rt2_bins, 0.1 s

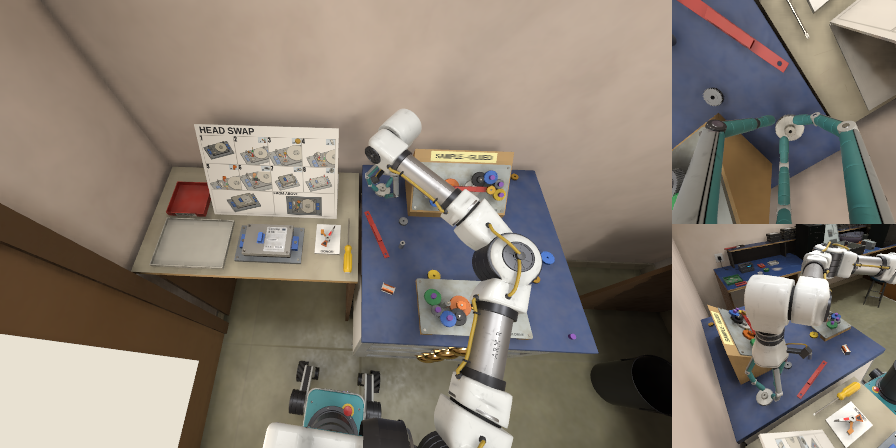R 761 -79 37, 10 0 -99, 87 48 9, 32, tips 0 -22 199, 19 11 200, -19 11 199. Base. Camera 191 3 829, 47 6 -88, 13 -99 0

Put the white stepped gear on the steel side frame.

0 129 128 129 130 128 113 208 128 128 128 128 128 128 128 128 128 128 128 128
